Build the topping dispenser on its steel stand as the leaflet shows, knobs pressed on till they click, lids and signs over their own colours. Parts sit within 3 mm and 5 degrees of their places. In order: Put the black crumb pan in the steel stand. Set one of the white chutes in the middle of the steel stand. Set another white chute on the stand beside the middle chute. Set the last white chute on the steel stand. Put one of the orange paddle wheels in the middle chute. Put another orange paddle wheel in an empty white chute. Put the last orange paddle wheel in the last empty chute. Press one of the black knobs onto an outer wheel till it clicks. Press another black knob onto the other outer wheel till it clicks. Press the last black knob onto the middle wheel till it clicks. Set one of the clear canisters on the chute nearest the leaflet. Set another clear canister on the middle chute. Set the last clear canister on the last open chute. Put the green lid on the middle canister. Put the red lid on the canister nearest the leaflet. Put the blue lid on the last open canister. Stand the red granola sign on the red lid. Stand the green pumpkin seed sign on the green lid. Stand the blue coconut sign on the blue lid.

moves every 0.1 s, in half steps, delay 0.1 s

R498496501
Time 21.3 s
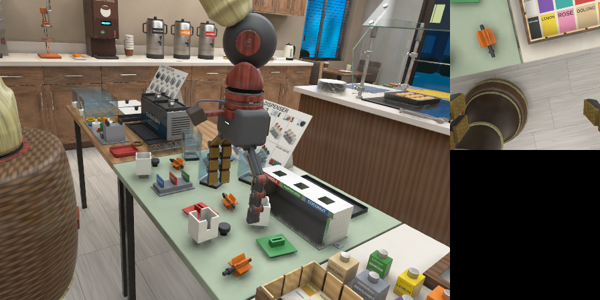C521 R508577379500600500540500408132e437429389

B502500503
B507500510
B515500519
R499498503 B523500528
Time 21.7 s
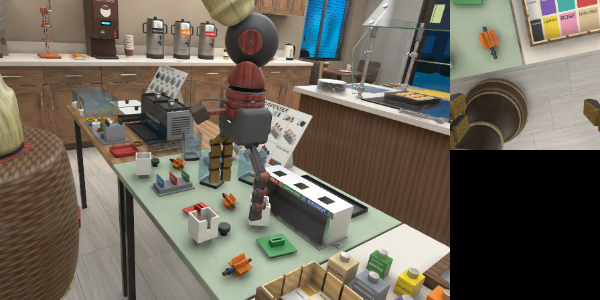C521 R510576382500600500541500409132e439429390

B529500537
B534501544
B538501549
B540501551
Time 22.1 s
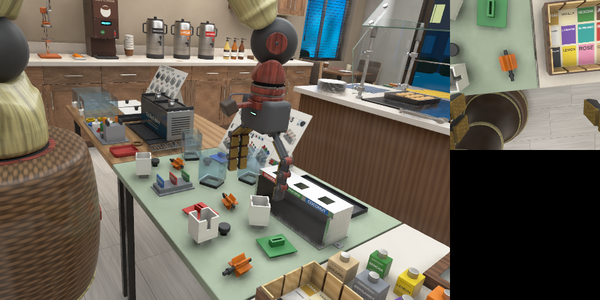C521 R522577402500600500551500414132e449429401

B539501551
B538501548
B535501544
B530501538
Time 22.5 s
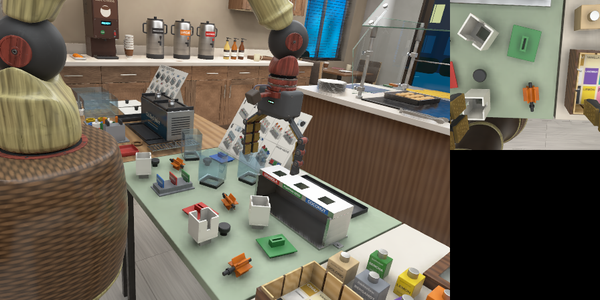C521 R532577427500600500561500421132e461429419

B524501531
B516500521
B508500511
hold
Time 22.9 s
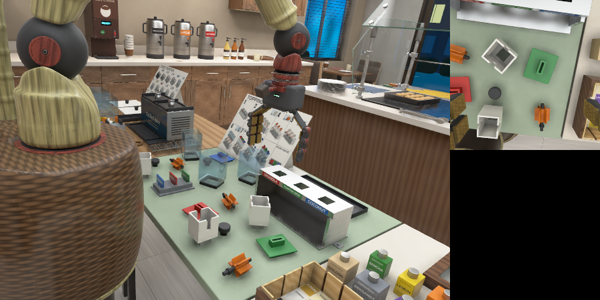C521 R537577446500600500569500427132e467429431

hold
R498498501
hold
hold
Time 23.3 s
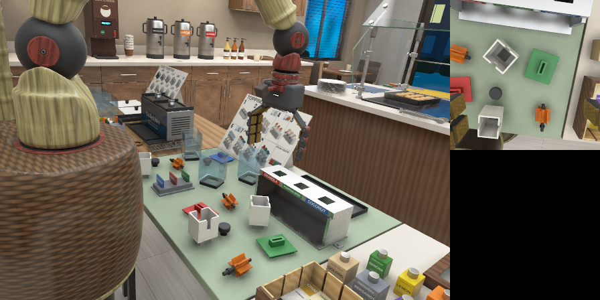C521 R537576446500600500569500427132e467429431

hold
hold
R504488509500500500460
R516486523500502500460
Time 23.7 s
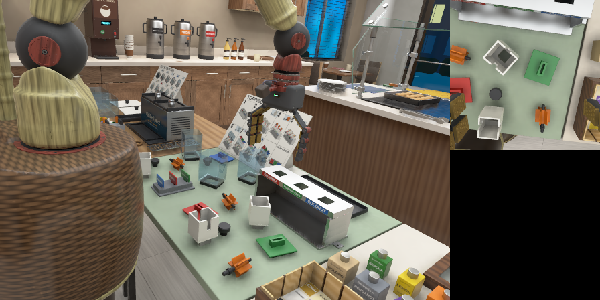C521 R537577447500600500569500427132e467429432

R538504549500504500460
R556532571500506500500
R571550585500508500460
R574554590502508499460
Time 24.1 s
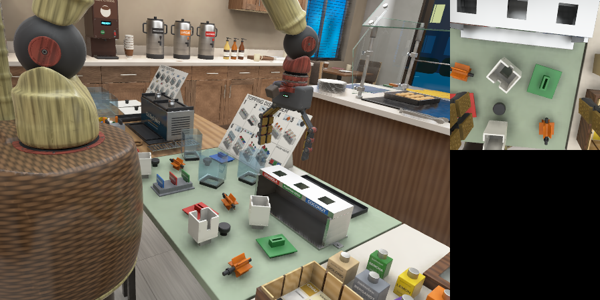C521 R546580457499600500566500425120e474434436

R573554588501508497460
R573552588501508497460
R571552589501506497460
R574554590502506496460
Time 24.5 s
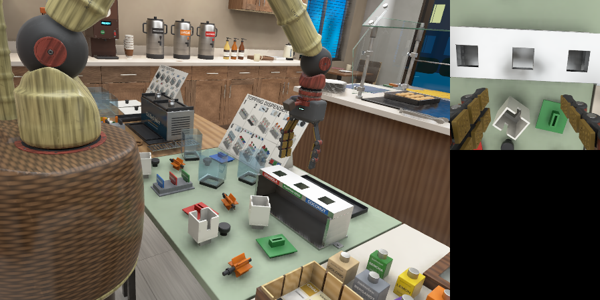C521 R562592476499600499562500421084e488448447

R574556590502508496460
R574558590503508498465
R572562587503508498500
R568568582502506496500
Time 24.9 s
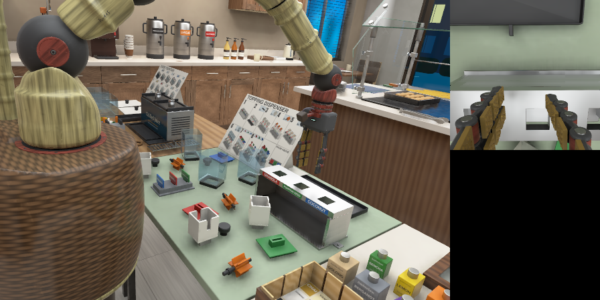C521 R578604494499600499558500418047e499468458

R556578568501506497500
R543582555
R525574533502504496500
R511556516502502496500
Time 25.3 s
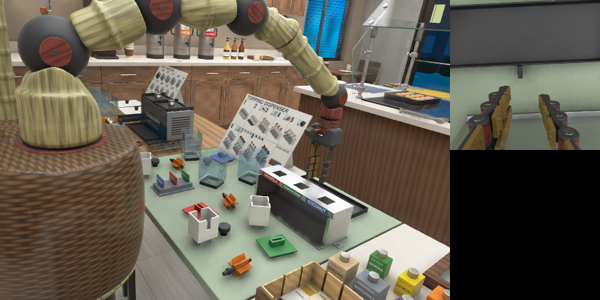C521 R589621507498600499555500416035e508493467

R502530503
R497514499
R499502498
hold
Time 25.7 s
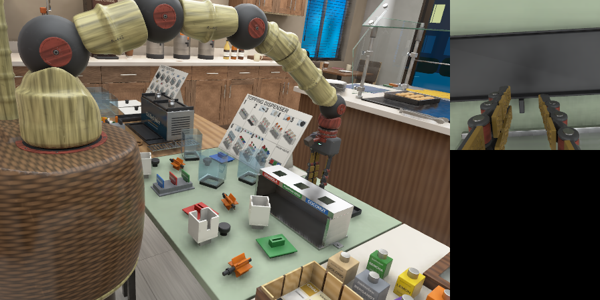C521 R590627508500600500554500416035e509501468

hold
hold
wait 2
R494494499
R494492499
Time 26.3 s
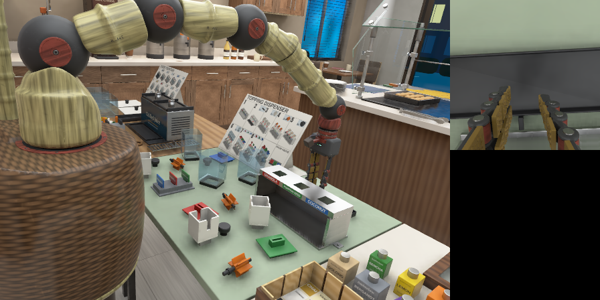C521 R590628508500600500554500416035e509502468

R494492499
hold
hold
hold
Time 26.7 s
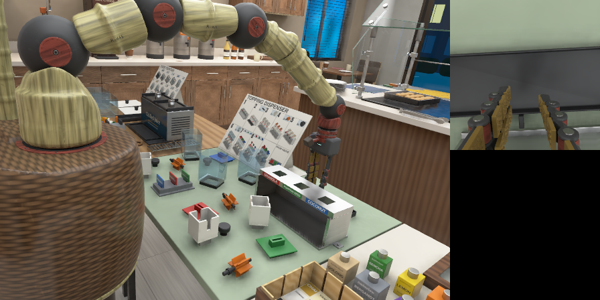C521 R590627508500600500554500416035e509501468

R493482507500484500540
R490472514500464500540
R486478526502440499540
R481498532500422500540
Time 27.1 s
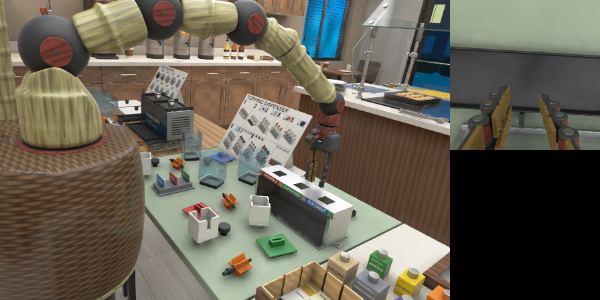C521 R589624510500600500567500426037e508499469

R477510537500412500540
R480510538500410500540
R482508537500410500540
R480508538500412500540
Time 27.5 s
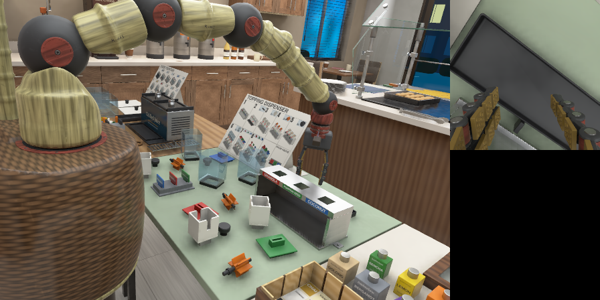C521 R586626518500600500598500478069e507501473

R479510536502412499540
R479508534502416499500
R483504529502430499500
R488504521500448500500
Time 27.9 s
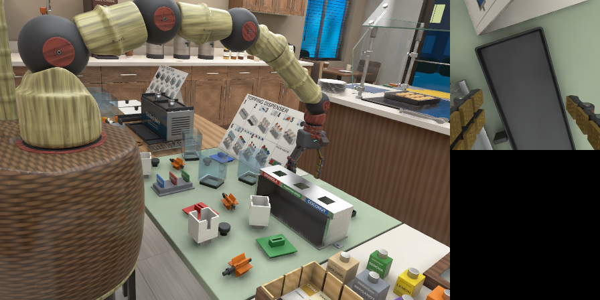C521 R582629525500600500593500538105e505504477

R492506510500470500500
R495506503500488500500
hold
hold
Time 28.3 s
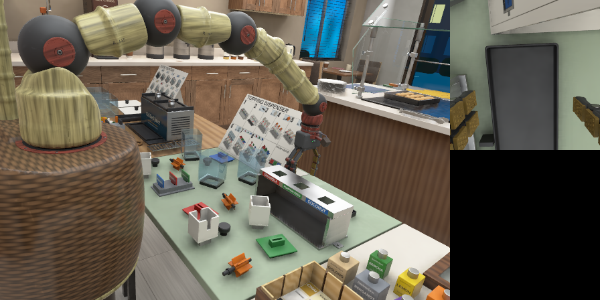C521 R581631527500600499584500555114e504506479

R496496498
hold
hold
hold
R498520497
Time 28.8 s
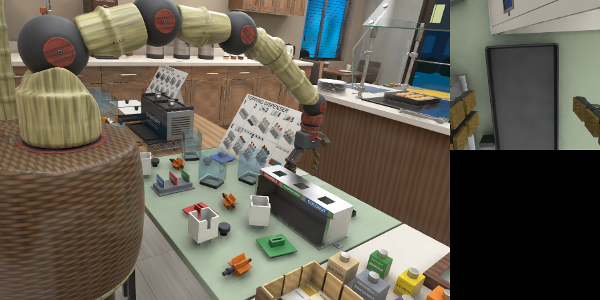C521 R581631527500600500584500555114e504506479

R498542494
R498556494
R501544497
R498524497
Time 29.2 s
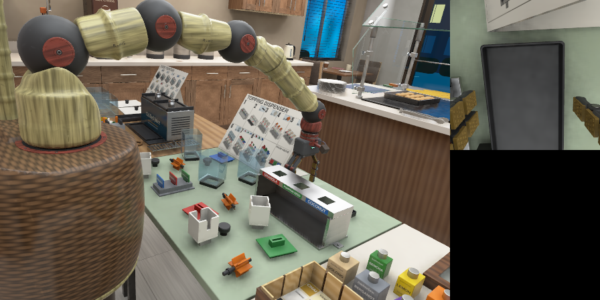C521 R581638527500600499584500555114e505512479

R496504498502498499500
hold
hold
R496498498
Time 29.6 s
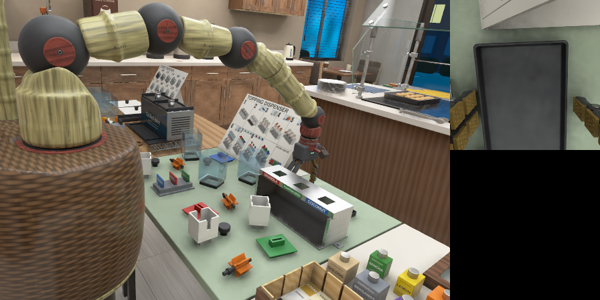C521 R581641527500600500583500555114e505515479

hold
R499498498
hold
hold
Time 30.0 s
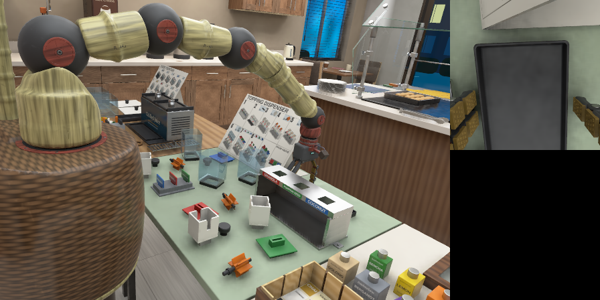C521 R581642527500600500583500555114e505515479

hold
R496496498500500500477
hold
hold
hold
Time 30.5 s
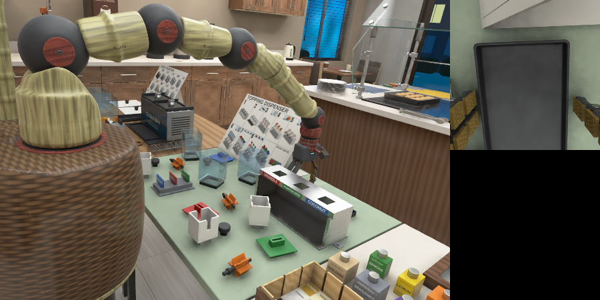C521 R581642527500600500583500555114e505516479

hold
hold
hold
R497496499
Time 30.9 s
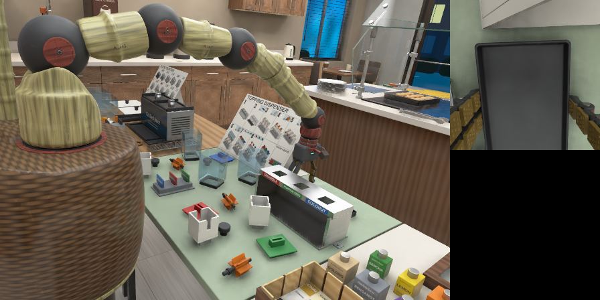C521 R581642527500600500583500555100e505516479

hold
hold
R499494498
R502484496500496500500
R510474493500490500500
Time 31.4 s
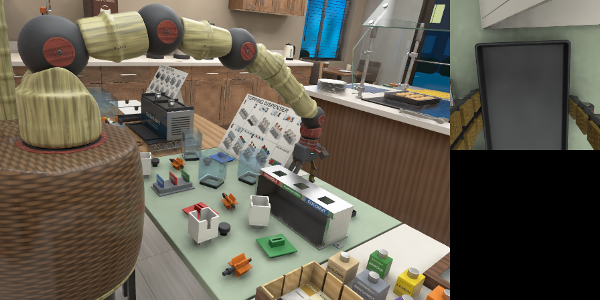C521 R581642527500600500583500555099e505516479

R524478489502476499500
R535492483499466498500
R532506483499468498500
R524508489499478498500
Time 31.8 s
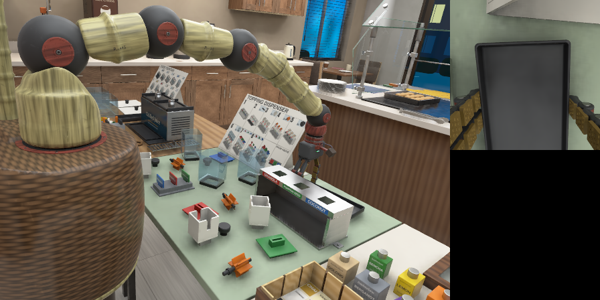C521 R586639525500600500574500567099e507518477

R508506494500488500500
R501502497
R494500499501500497500
R494496499
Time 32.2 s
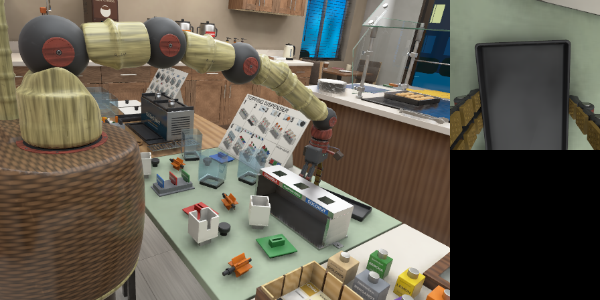C521 R590642523499600500566501575099e508525476

hold
hold
hold
hold
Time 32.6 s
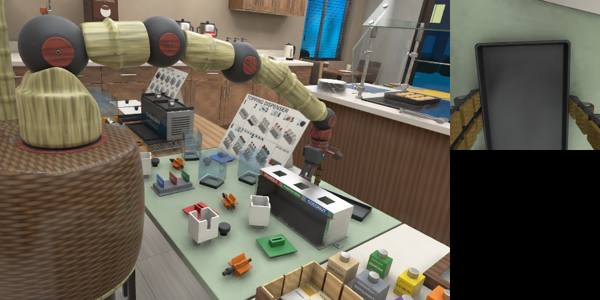C521 R590642524500600500566500575099e508524476

R496496498500500500512
hold
hold
hold
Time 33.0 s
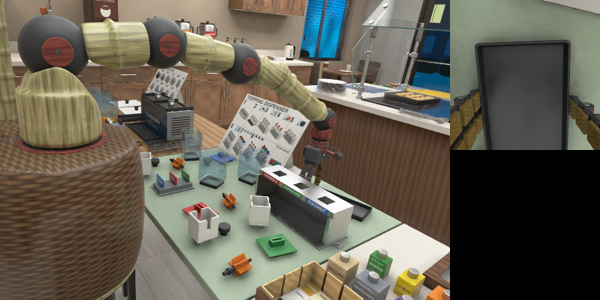C521 R590642524500600500566500575099e508525476

hold
hold
hold
hold
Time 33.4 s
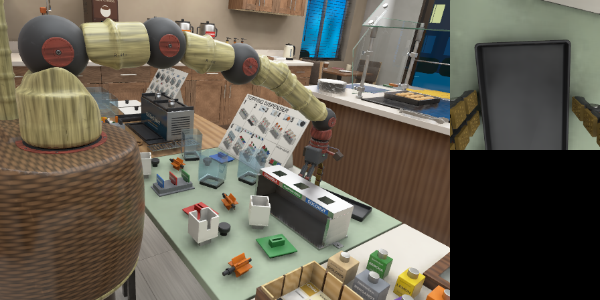C521 R590642524500600500566500575112e508525476

R493480497
R493452497
R495414493500510500500
R496388483500526500500
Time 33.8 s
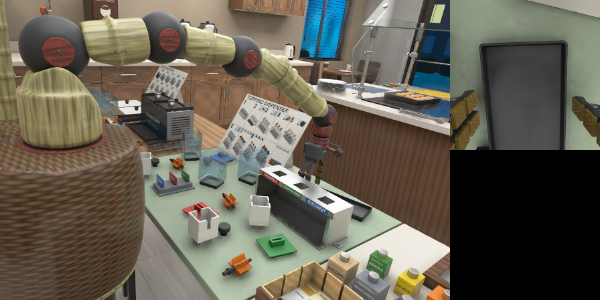C521 R590639523500600500566500575112e508520476

R496384469500546500500
R497400456500566500500
R497426446498580501500
R499448445499586503500
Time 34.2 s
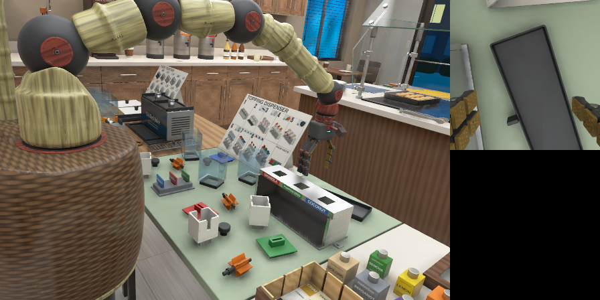C521 R590616517501600501589498546112e507498472

R499468445499588503500
R498478448498586501500
R498490448498586501500
R497504446498586501500
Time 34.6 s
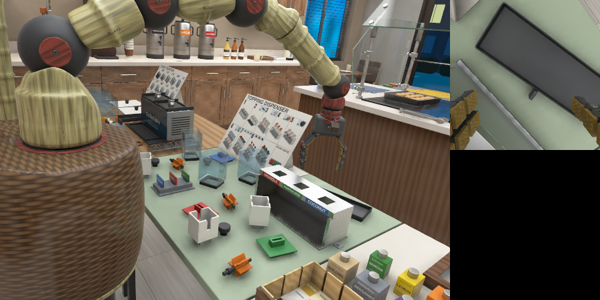C521 R590610506501600500599499486112e506488466

R497532449498578501500
R497560461498564501500
R496574473500544500500
R497566488500522500500
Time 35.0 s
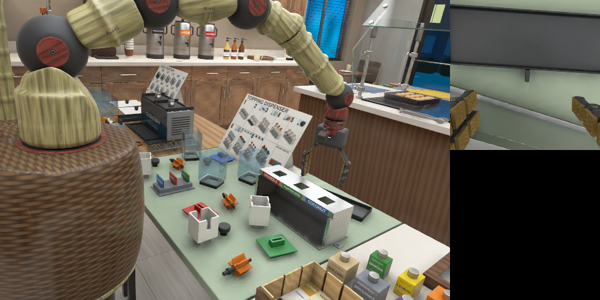C521 R590619497500600500579500438112e508489462

R498540497
R496520498499502498500
R496506498
R497500499
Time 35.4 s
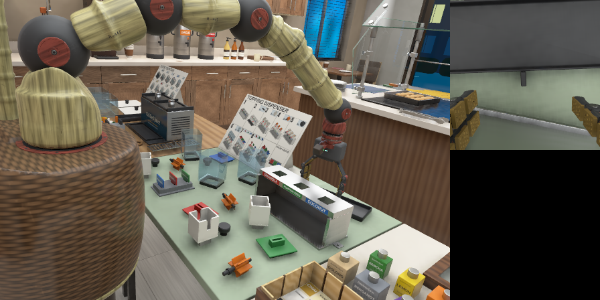C521 R590628496500600500574500433112e510496462

hold
hold
hold
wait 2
R496492501
